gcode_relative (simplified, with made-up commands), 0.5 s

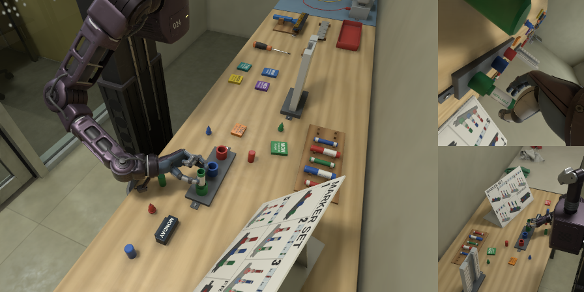R 324 -322 91, 99 -6 -16, 6 100 -2, 37, tips 13 15 104, 20 64 105, 5 65 106, -8 34 54, -18 33 49. Base. Camera 539 -733 695, -25 64 -73, 92 38 2

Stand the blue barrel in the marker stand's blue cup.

G91 G1 X-21.9 Y2.0 Z17.6 A0.5 B0.1 C0.0 S37.2
M100 (middle) -0.3 -1.3 0.0
